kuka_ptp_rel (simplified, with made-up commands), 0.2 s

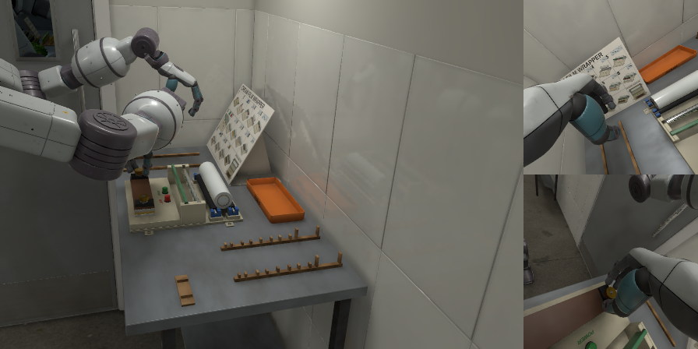R joints 84 2 -85 74 100 -70 -67, 568 287 893, 0 1 -100, -66 75 0, 34, tips 19 30 154, 34 84 155, 9 84 155. L joints 47 51 -14 102 47 -81 19, 732 444 1034, -1 -1 -100, -100 -2 1, 41, tips 21 -27 153, 33 -88 154, 9 -89 154. Torso joints 518. Base. Camera 523 -1140 1476, 28 88 -39, 96 -28 5

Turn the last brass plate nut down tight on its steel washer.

R: PTP_REL {A1 -0.01, A2 0.16, A3 0.06, A4 0.18, A5 -0.02, A6 0.02, A7 -0.02}
R: GRIP(33.4)
R: SET_thumb({thumb_x 1.1, thumb_y 1.6, thumb_z -0.7})
L: PTP_REL {A1 0.01, A2 0.02, A3 -0.02, A4 0.27, A5 -0.09, A6 -0.15, A7 0.18}
L: GRIP(40.3)
